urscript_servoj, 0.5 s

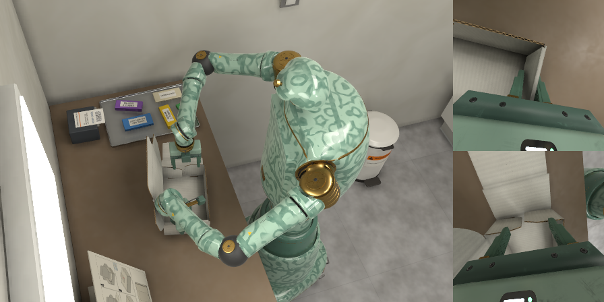R joints 80 29 -94 103 107 -99 16, 418 -95 87, -3 1 -100, -100 0 3, 79. L joints 69 27 -86 82 126 -113 91, 406 138 36, -41 -1 -91, 1 100 -1, 19. Torso joints 383. Base. Camera 492 994 1705, -12 -57 -81, -99 13 5
servoj([1.4005, 0.5020, -1.6332, 1.8028, 1.8741, -1.7357, 0.2865]) # right
rq_move(72) # right
servoj([1.2123, 0.4760, -1.5062, 1.4367, 2.1979, -1.9736, 1.5938]) # left
rq_move(210) # left
set_torso([0.383])
set_base([0.000, 0.000, 0.0000])

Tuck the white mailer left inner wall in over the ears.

servoj([1.3831, 0.4998, -1.6368, 1.7863, 1.8523, -1.7265, 0.2722]) # right
rq_move(71) # right
servoj([1.2145, 0.4817, -1.5108, 1.4309, 2.2042, -1.9850, 1.5879]) # left
rq_move(240) # left
set_base([0.000, 0.000, -0.0004])
